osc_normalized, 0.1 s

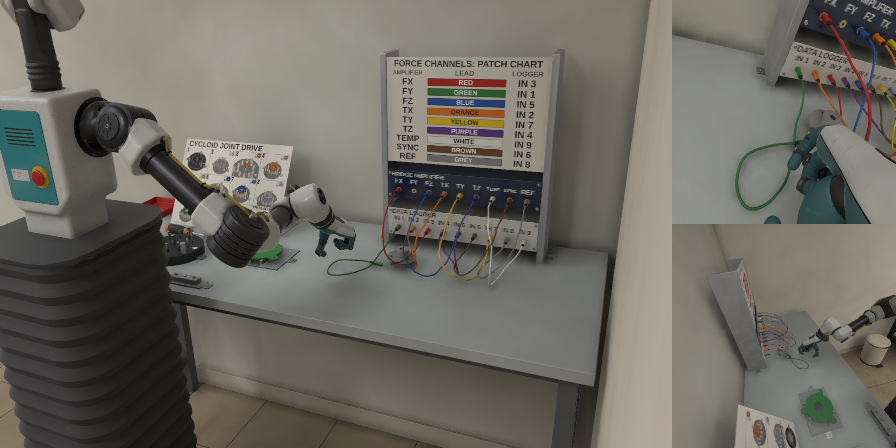R 409 -452 72, 12 21 -97, 86 -51 0, 31, tips 16 14 114, 16 77 110, 6 43 74, -10 40 66, -21 39 59. Base. Camera -932 -1103 736, 84 40 -36, 41 -91 -5

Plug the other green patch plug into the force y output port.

[0.043, -0.013, 0.060, -0.053, 0.011, 0.080, 0.57, 0.002, 0.016, 0.001, 0.003, -0.023, 0.001, 0.000, 0.000, 0.000, 0.000, 0.000, 0.000, 0.000, 0.000, 0.000, 0.000, 0.000, 0.000]
